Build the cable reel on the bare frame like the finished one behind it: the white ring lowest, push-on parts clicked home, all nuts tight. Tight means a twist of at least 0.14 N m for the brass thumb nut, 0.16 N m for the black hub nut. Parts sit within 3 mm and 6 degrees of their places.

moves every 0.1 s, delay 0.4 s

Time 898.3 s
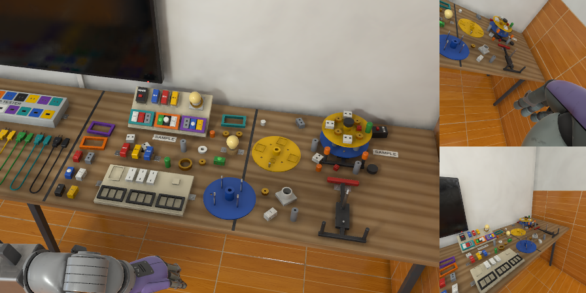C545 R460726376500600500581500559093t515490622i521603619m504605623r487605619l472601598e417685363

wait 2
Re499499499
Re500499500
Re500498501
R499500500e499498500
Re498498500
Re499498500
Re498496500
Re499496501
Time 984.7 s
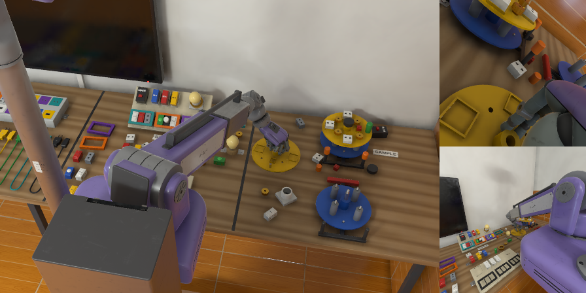C545 R550815559500600500591500457019t515529622i524562623m506565622r492529569l484530559e512755547

R507440490500493500500t503523491i498489497m500490496r500500497
R514440481500486500500t504524491i498488497m500489496
R524451469500475500500
R533464458500467500500
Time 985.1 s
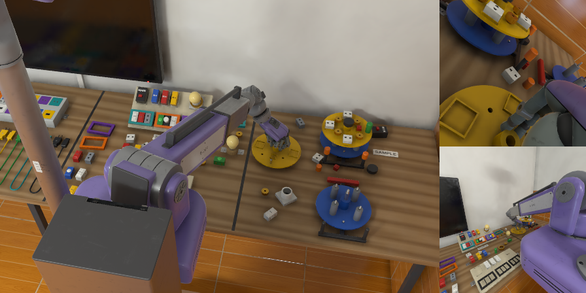C545 R550807559500600500591500458019t515529622i524562623m506565622r492529566l483531557e512749546

R538480450500461500500
R540491447501459500500
R541497446501458499500
R541499446501457499500
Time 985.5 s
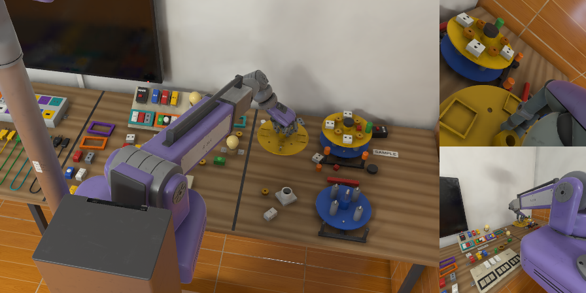C545 R553787555500600500595500469019t515530622i524562623m507565623r492529564l483531556e514730536

R541500447500458499500
R541500448500459499500
R541499448500459499500
R540499448501458499500
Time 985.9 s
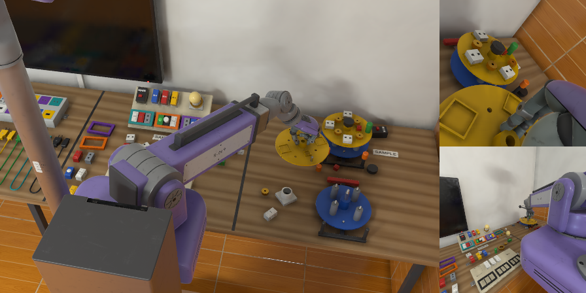C545 R569780534498600500597502526019t515529622i524562623m507564623r492529564l483531556e526725506

R539499450501459499500
R536500454501462499500
R527507465500471500500
R517514478499481500500
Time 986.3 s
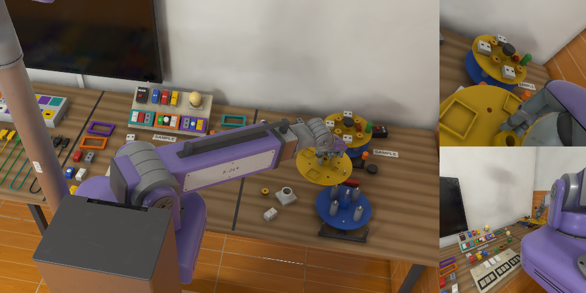C545 R584780513499600499569501572019t515529622i524562623m507564623r492529564l483531556e546725480

R507513491499491500500
hold
Rt505524490m499489495
R499499500
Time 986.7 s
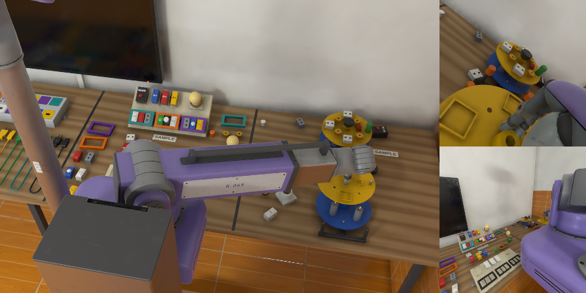C545 R597781496500600501527499596019t515529622i524562623m507564623r492529564l483531556e569727462

hold
hold
hold
R499499501
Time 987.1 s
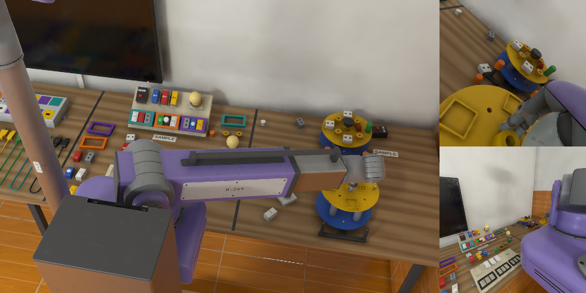C545 R599785493500600500520500598019t515529622i524562623m507564623r492529564l483531556e573730460

hold
hold
R499499500
hold
hold
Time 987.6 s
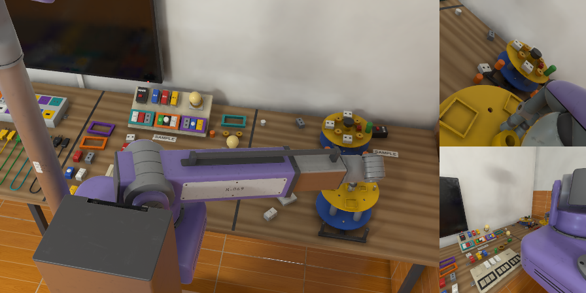C545 R599785493500600500520500598018t516529622i524562623m506564622r492529564l483531556e573730460

R499503500500503501500
R499506500500506501500
R499509500500506501500
R499509500
R499510500
R499509500
R499506500
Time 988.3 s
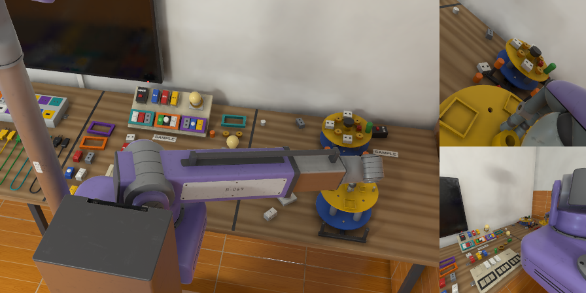C545 R599786493499600500522500598018t516529622i524562623m506564622r492529564l483531556e572731460

hold
hold
hold
R500501500
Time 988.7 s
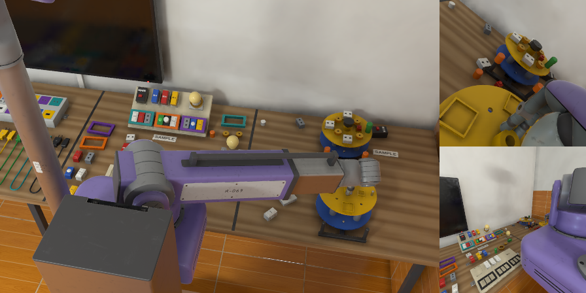C545 R598790493498600500526500597018t516529622i524562623m506564622r492529564l483531556e572734460

R500504500
R500506500
R499507500
R499508500
R499509500
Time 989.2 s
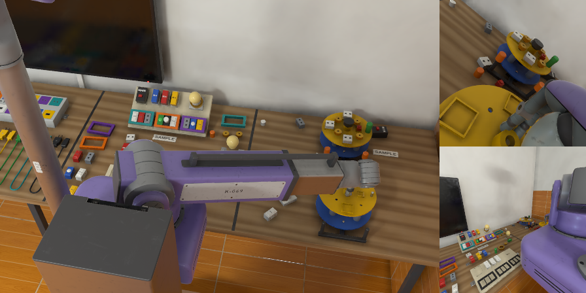C545 R598791493499600500526500597018t516530622i524562623m506564622r492529564l483531556e572735460

R499506500
hold
hold
Rt503518493i498491498m499492497r500500499
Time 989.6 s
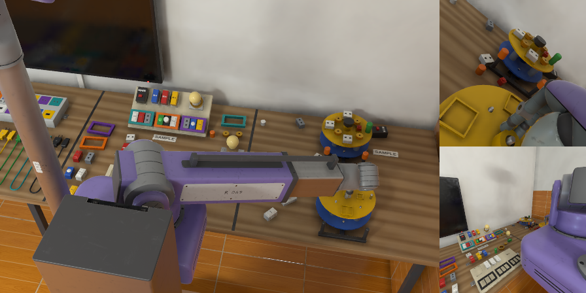C545 R598795493499600500526500597018t516530622i524562623m506564622r492529564l483531556e572737460

R500499500t501506498i499497499m500497499
Rt500499500i500501500m500501500r499500500l499500500
Rr499500500l500500499
Ri500501500m500501500r500500499l501500500
Rt500500499i500501500m500501500r501500500l501500500
Rt500498500i500503500m500503500
Rt500494500i500509500m500507500r500500503l500500502
Rt500493500i500509500m500507500l500500508
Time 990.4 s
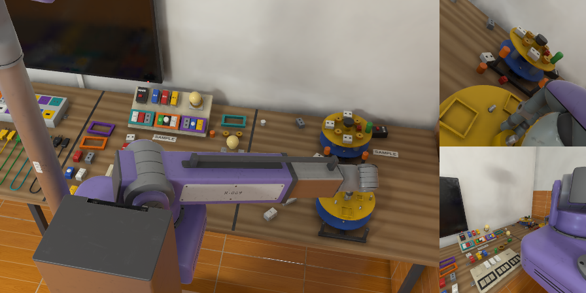C545 R598796493499600500526501597023t516527622i524564623m506566623r492529564l483531556e572739460

Rt499496500i499506500r499501509l500499509
Rm500501500l499500506
Rt500501500r499501504l500500503
Rt500501500r500501503l500501502
Rr500502504l500502506
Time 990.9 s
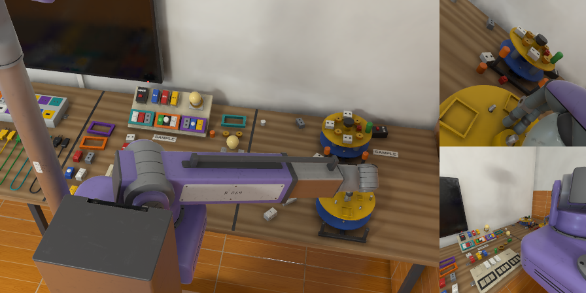C545 R599796493499600500526501597036t516522622i524572623m506573623r492529568l483531560e572739460

Rr500501503l500501502
Rr500501502l500501504
R499497500m500501500
R496489501500499500500
R489482503500496500500
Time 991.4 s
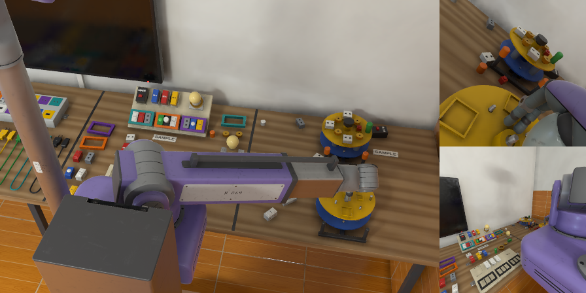C545 R599796493499600500526501597036t515522622i524573623m506573623r492530576l482531566e572739460

R473483508500490500500
R455491512500484500500
R441497517500479500500
R436499518500476500500
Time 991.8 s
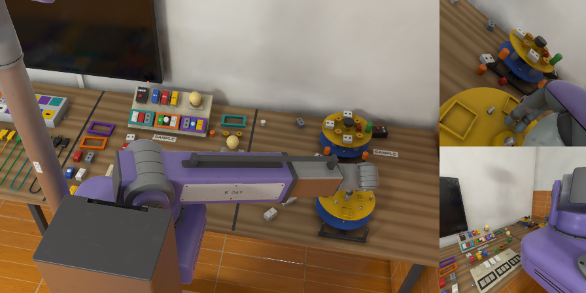C545 R598793494499600500525500597036t515522622i524573623m506574623r492531578l482532570e572738460

R434499519500475500500
R432500519500475500500
R432501518501475500500
R434504518501476501500
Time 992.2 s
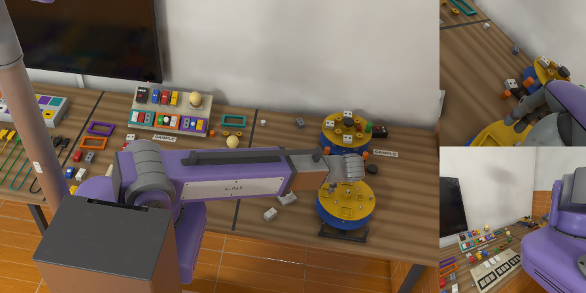C545 R581790499499600499504501600037t515522622i524573623m506574623r492531578l482532570e562734464

R440512516501478501500
R450522514500481501500
R463532510500486501500
R476538507500490501500
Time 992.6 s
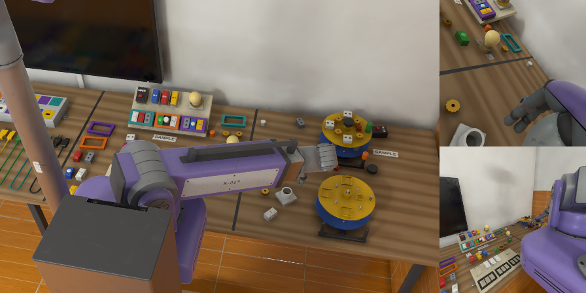C545 R556790506501600499472501596037t515522622i524573623m506574623r492531578l482532570e547733471

R487537504
R494531502
R497519500
R499508500
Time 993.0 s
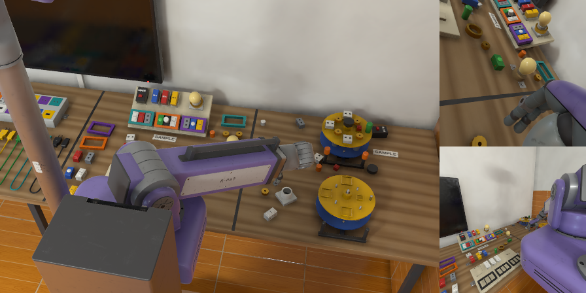C545 R538799512500600499451501587037t515522622i524573623m506574623r492531578l482532570e535738478

hold
hold
R500508500500499500500t500501500i500496500m500499500
R500516500t500505500i500493500m500496500
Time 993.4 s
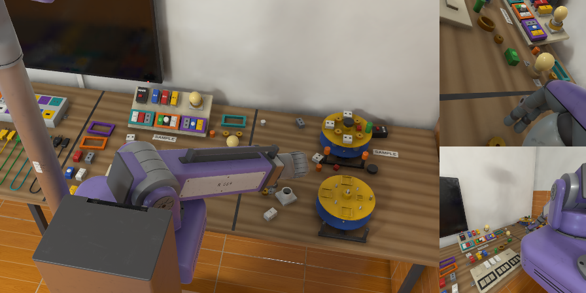C545 R536809512500600500448500585037t515522622i524573623m506574623r492531578l482532570e534749480

R500518500i500493500
R501513500t500504500i500493499m500496500
Rt500504500i500493499m500496500
R500502500i500494499m500496500
Rt500504500i500497500m500496500
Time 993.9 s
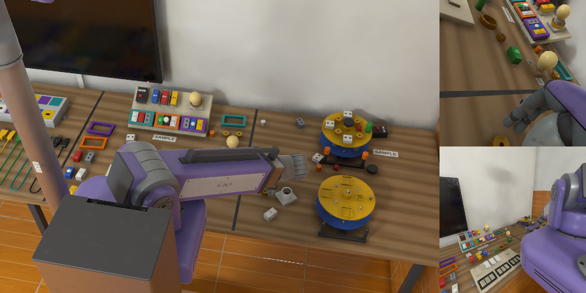C545 R536813512500600500447500585033t515523622i524570623m506573623r492531578l482532570e534751480

Rt500499500i500503500m500496500
Rm500496500
Rm500496500
Rm500495500
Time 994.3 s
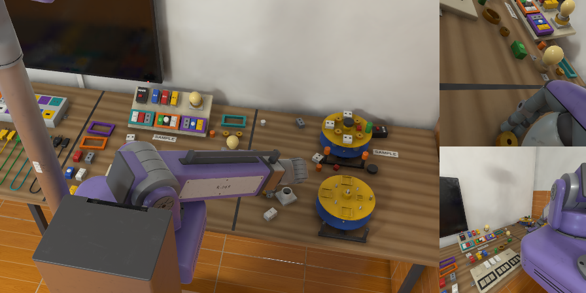C545 R536816512500600500447500585022t515528622i524562623m506567623r492531578l482532570e535754480

Rt500501500i500499500m500499500
Rt500507498i500495499m500499499r500500499
Rt501513497i499493499m500497498r500499496l501499497
Rt501515495i499492498m500494497l501499496
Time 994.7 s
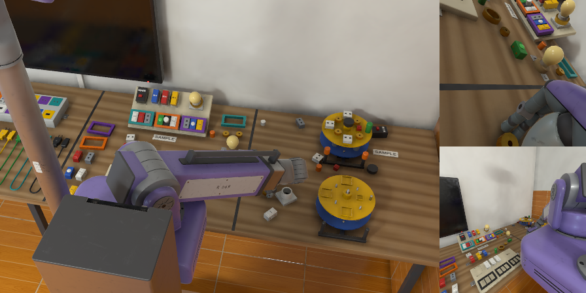C545 R536816512500600500447500585022t515527622i524565623m506563623r492531578l482532570e535754480

Rt501512497m499492497r500499496l502499496
Rt500509497r500499496l502500496
Rt500507498i499497499m500493497r500499496l501500496
Rm500494498r500499496l501499496
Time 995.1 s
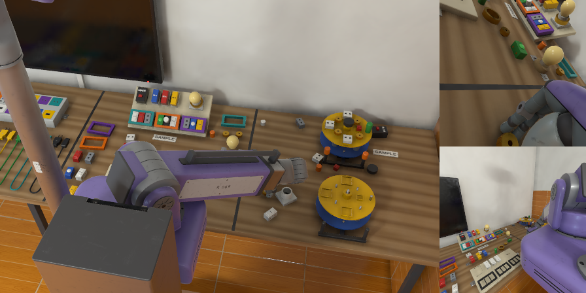C545 R536816512500600500447500585018t516529621i524561623m506563623r492531577l482532569e535754480

Rr500499496l500499496
R500498500r500499496l500500496
R500488500i500497500r500499496
R501474499r500499496
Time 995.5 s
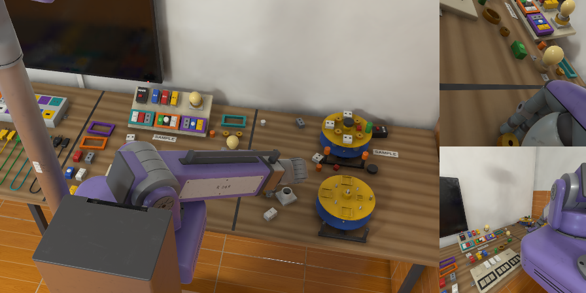C545 R536816512500600500447500585016t516530621i523560622m506562623r492530573l484531564e535754480

R505458499500497500500
R513449498501493500500t499508498r500500497l500500499
R529448496500484500500t500510497m500493497
R544455494500475500500t500511497i499496499r500500497
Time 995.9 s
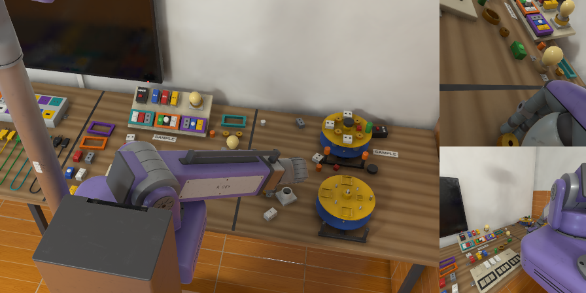C545 R536816513500600500447500585017t516529622i523560622m506562623r492529568l483530559e534753480

R560469492500467500500t500513496m500492497r500501498
R568483491500462500500
R572494490499460500500
R572499491499460500500
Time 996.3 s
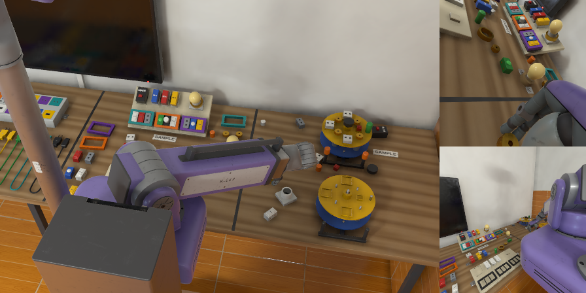C545 R539800512500600500443500582017t515529622i523560622m506562623r492528566l483531557e539739480

R569500491499462500500
R564501491499465500500
R549504493499472500500
R534507495499480499500
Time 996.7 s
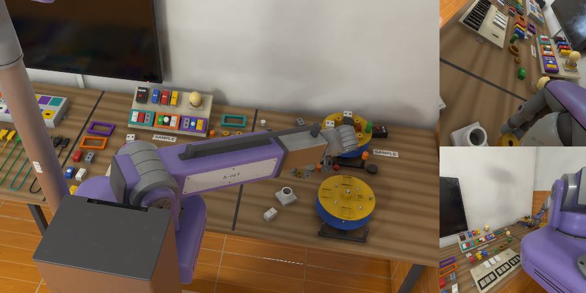C545 R564789508500600501411500545016t515530622i523560622m506562623r492529564l483531557e568733488

R517506498500489499500
R507503499
Rt501510497i500497499
Rt501508498i500498499m499493497
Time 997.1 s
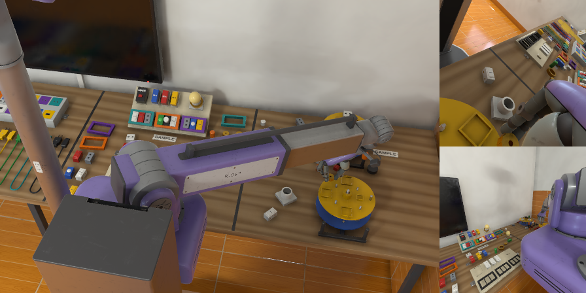C545 R588790504500600500400500501016t515530622i523560622m506562623r492529564l483531557e593735497

hold
R499500499
R499502498500501502500m500494498
R498504498500501503500
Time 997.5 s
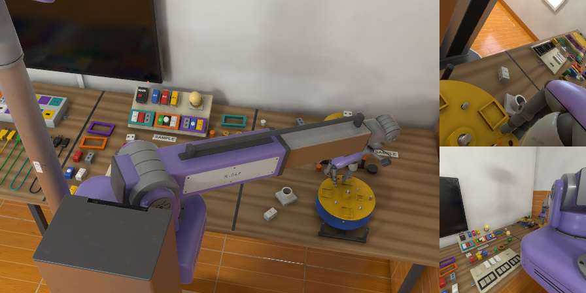C545 R592791503500600500400500491016t515530622i523560622m506562623r492529564l483531557e597736499

R499506498
R499507499501499501500
R499507499501497500500
R499505500500496500500
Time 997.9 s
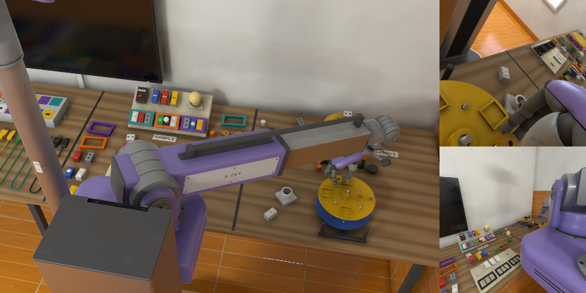C545 R592792503500600500400500492017t515529622i524560622m506562623r492529564l483531557e597737499

hold
hold
hold
R500499501500512499500
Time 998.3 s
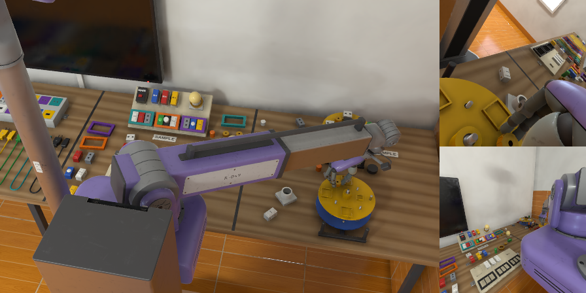C545 R592794503497600501400497492017t515529622i524560622m506562623r492529564l483531557e598740498

R500499502499525497500
R500499502499543497500
R499499501500554498500
R499499500501561500500t499508498m500493497
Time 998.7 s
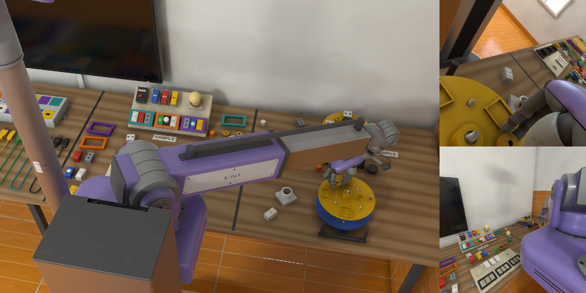C545 R592795503497600500401497489017t516529622i524560622m506562623r492529564l483531557e598740499

R500499500501563500500t499509498m500492497
R500500500500564500500t499511497i499496500
R500499500500564500500t500512496m499490496
R500499499501564499500
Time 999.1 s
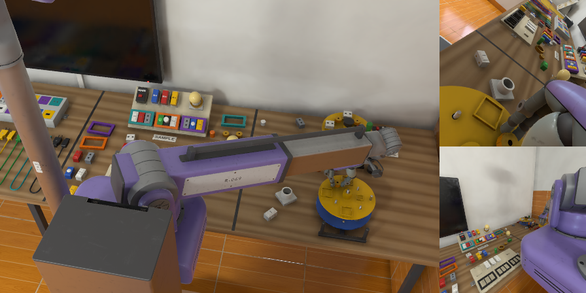C545 R592795503501600499407501536017t516530622i524560622m506562623r492529564l483531557e596739489

R500500499500564499500i499495499
R500500499500564499500
R500500499500562499500
R500500498499559498500
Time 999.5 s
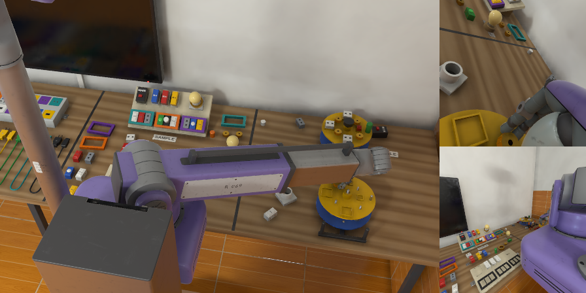C545 R592795504499600499464501593016t515530622i524560622m506563623r492529564l483531557e582739473

R499500498499555499500
R500500499499551499500
R500500499499549499500
R500500499499549499500
